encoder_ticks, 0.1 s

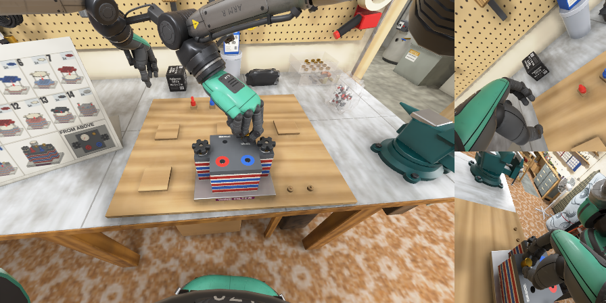R joints 126 -4 -121 74 -45 115 4, 400 -16 132, -7 -9 -99, -52 -85 11, 7, tips 14 36 123, 25 59 126, 6 56 124, -10 42 57, -22 42 51. L joints 127 46 -124 86 86 -57 47, 624 270 148, 0 1 -100, -99 -12 0, 46, tips 15 -17 124, 24 -77 125, 6 -77 125, -10 -40 66, -21 -39 59. Torso joints 291. Base. Head 3 44. Camera 115 5 394, 66 4 -75, 5 -100 0
3477,1999,671,2888,1533,3356,2091,7,14,36,123,25,59,126,6,56,124,-10,42,57,-22,42,51,3498,2577,640,3021,3026,1405,2586,46,15,-17,124,24,-77,125,6,-77,125,-10,-40,66,-21,-39,59,291,0,0,2048,2083,2548

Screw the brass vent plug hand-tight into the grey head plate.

3440,2027,639,2807,1695,3339,2329,0,20,59,113,21,42,119,5,47,119,-11,43,56,-22,42,51,3497,2575,640,3019,3027,1405,2585,45,16,-16,124,24,-78,125,6,-77,125,-10,-40,66,-21,-39,59,291,0,0,2048,2083,2546
